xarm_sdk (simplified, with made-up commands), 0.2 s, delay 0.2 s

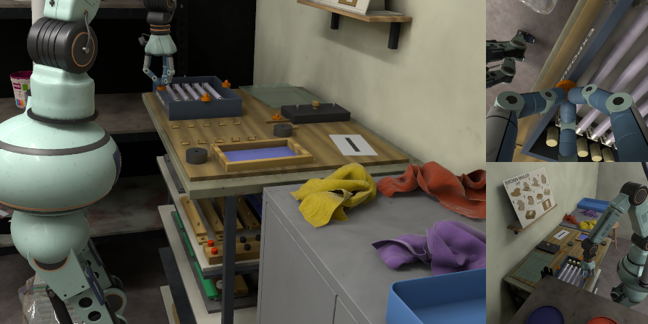R 271 311 90, 1 1 -100, 100 0 1, 3, tips 0 -10 143, 8 5 143, -6 6 143. Base. Camera -3 -1356 495, 29 88 -37, 95 -30 3
arm.set_servo_cartesian([270.7, 310.9, 90.3, 179.3, -0.4, 90.0])
arm.set_gripper_position(18)
arm.move_thumb(0.0, -10.1, 142.8)
arm.move_index(8.5, 5.0, 143.1)
arm.move_middle(-6.5, 5.7, 143.2)
base.move(0.0, 0.0, 0.0)

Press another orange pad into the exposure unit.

arm.set_servo_cartesian([272.2, 309.3, 99.2, 179.6, 0.1, 90.1])
arm.set_gripper_position(32)
arm.move_thumb(0.0, -11.1, 142.8)
arm.move_index(9.8, 5.3, 143.3)
arm.move_middle(-7.5, 5.7, 143.2)
